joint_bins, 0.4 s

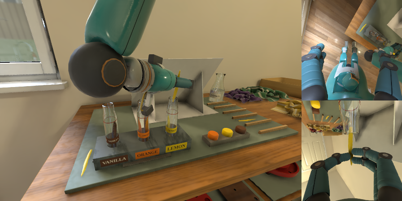R joints 117 40 -135 121 87 -110 92, 357 -366 219, 8 -97 -23, 100 8 0, 1, tips 0 -11 129, 12 8 130, -12 7 130. L joints 121 32 -67 71 -69 107 -19, 439 -22 428, 1 0 -100, 0 -100 0, 126, tips 0 75 145, 12 -74 147, -12 -74 147. Torso joints 480. Base. Head -46 21. Camera 173 -67 294, 65 -67 -36, -72 -70 0

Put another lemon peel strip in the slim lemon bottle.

120 123 128 122 126 130 131 0 128 126 129 128 130 129 128 129 129 127 128 128 128 128 128 128 255 128 128 128 128 128 128 128 128 128 129 128 128 128 128 128
